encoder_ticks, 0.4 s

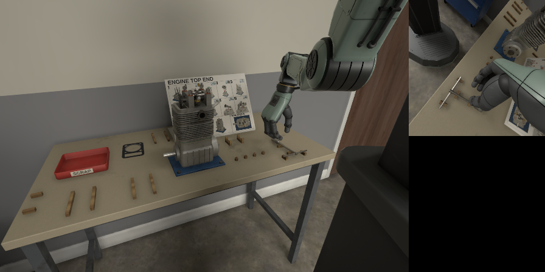R joints 4 18 72 10 -94 -120, 562 -29 855, 21 -38 -90, -39 81 -44, 24, tips 19 35 149, 31 78 150, 8 78 150, -14 48 79. Torso joints 817. Base. Camera -214 221 1218, 89 7 -45, 8 -100 -1
2090,2249,2867,2164,978,686,24,19,35,149,31,78,150,8,78,150,-14,48,79,817,0,0,2048

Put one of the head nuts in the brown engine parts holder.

2090,2249,2866,2164,979,686,24,19,34,149,31,78,150,8,77,150,-14,49,79,829,0,0,2048
